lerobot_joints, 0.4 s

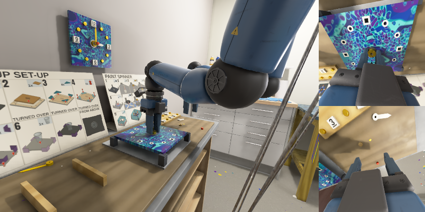R joints 18 -3 110 0 -107 0, 397 -317 950, 0 0 -100, -30 -95 0, 70. L joints -32 11 89 0 -100 -167, 438 -7 924, 0 0 -100, 32 95 0, 24. Torso joints 816. Base. Camera 145 461 1136, 49 -85 -21, -86 -51 5
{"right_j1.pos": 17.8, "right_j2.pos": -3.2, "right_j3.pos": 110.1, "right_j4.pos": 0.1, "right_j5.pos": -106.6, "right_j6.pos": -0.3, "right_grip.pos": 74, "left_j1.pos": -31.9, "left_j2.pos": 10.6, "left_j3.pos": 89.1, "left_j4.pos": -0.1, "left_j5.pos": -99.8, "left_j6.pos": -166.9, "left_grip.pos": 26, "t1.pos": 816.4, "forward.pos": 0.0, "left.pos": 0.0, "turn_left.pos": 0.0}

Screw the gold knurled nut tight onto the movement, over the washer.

{"right_j1.pos": 17.8, "right_j2.pos": -3.2, "right_j3.pos": 110.1, "right_j4.pos": 0.1, "right_j5.pos": -106.6, "right_j6.pos": -0.3, "right_grip.pos": 74, "left_j1.pos": -31.9, "left_j2.pos": 10.6, "left_j3.pos": 89.0, "left_j4.pos": -0.1, "left_j5.pos": -99.8, "left_j6.pos": -166.9, "left_grip.pos": 38, "t1.pos": 816.4, "forward.pos": 0.0, "left.pos": 0.0, "turn_left.pos": 0.0}
